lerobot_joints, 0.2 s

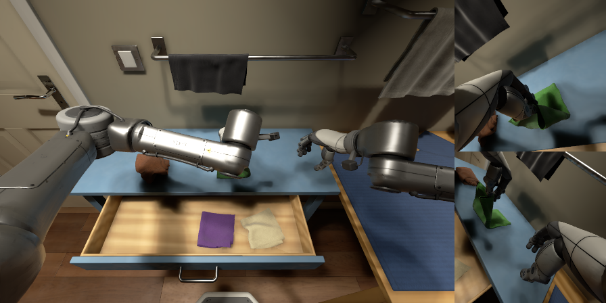R joints 36 84 -55 139 36 -46 54, 529 -266 947, 11 6 -99, 87 47 12, 47, tips 13 19 134, 25 82 135, 7 82 135, -11 83 132. L joints 73 28 -80 121 41 -106 116, 560 -23 936, 0 0 -100, -97 -25 0, 0, tips 17 -44 134, 25 -57 136, 7 -57 136, -11 -51 132. Torso joints 714. Base. Head 0 47. Camera 135 -2 1412, 68 0 -73, 0 -100 0
{"right_j1.pos": 35.7, "right_j2.pos": 83.6, "right_j3.pos": -55.2, "right_j4.pos": 139.0, "right_j5.pos": 36.5, "right_j6.pos": -45.9, "right_j7.pos": 54.5, "right_grip.pos": 45, "right_thumb_x.pos": 13.4, "right_thumb_y.pos": 19.4, "right_thumb_z.pos": 134.2, "right_index_x.pos": 25.0, "right_index_y.pos": 82.3, "right_index_z.pos": 135.3, "right_middle_x.pos": 6.6, "right_middle_y.pos": 82.4, "right_middle_z.pos": 135.3, "right_ring_x.pos": -11.1, "right_ring_y.pos": 83.0, "right_ring_z.pos": 131.6, "left_j1.pos": 72.8, "left_j2.pos": 28.4, "left_j3.pos": -79.5, "left_j4.pos": 120.8, "left_j5.pos": 41.2, "left_j6.pos": -106.0, "left_j7.pos": 116.3, "left_grip.pos": 0, "left_thumb_x.pos": 17.4, "left_thumb_y.pos": -43.7, "left_thumb_z.pos": 134.2, "left_index_x.pos": 25.1, "left_index_y.pos": -57.3, "left_index_z.pos": 136.1, "left_middle_x.pos": 6.6, "left_middle_y.pos": -56.6, "left_middle_z.pos": 135.6, "left_ring_x.pos": -11.0, "left_ring_y.pos": -51.3, "left_ring_z.pos": 131.7, "t1.pos": 714.1, "forward.pos": 0.0, "left.pos": 0.0, "turn_left.pos": 0.0, "pan.pos": 0.0, "tilt.pos": 47.0}

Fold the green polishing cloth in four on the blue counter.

{"right_j1.pos": 35.6, "right_j2.pos": 83.6, "right_j3.pos": -55.2, "right_j4.pos": 138.9, "right_j5.pos": 36.4, "right_j6.pos": -45.9, "right_j7.pos": 54.5, "right_grip.pos": 45, "right_thumb_x.pos": 13.1, "right_thumb_y.pos": 19.3, "right_thumb_z.pos": 134.2, "right_index_x.pos": 25.0, "right_index_y.pos": 82.3, "right_index_z.pos": 135.2, "right_middle_x.pos": 6.6, "right_middle_y.pos": 82.4, "right_middle_z.pos": 135.3, "right_ring_x.pos": -11.1, "right_ring_y.pos": 83.1, "right_ring_z.pos": 131.6, "left_j1.pos": 73.1, "left_j2.pos": 28.1, "left_j3.pos": -79.6, "left_j4.pos": 120.4, "left_j5.pos": 41.8, "left_j6.pos": -105.9, "left_j7.pos": 116.9, "left_grip.pos": 0, "left_thumb_x.pos": 18.4, "left_thumb_y.pos": -54.7, "left_thumb_z.pos": 130.8, "left_index_x.pos": 23.2, "left_index_y.pos": -48.6, "left_index_z.pos": 133.1, "left_middle_x.pos": 6.3, "left_middle_y.pos": -53.3, "left_middle_z.pos": 134.2, "left_ring_x.pos": -11.0, "left_ring_y.pos": -51.2, "left_ring_z.pos": 131.7, "t1.pos": 714.6, "forward.pos": 0.0, "left.pos": 0.1, "turn_left.pos": 0.0, "pan.pos": -0.2, "tilt.pos": 47.1}
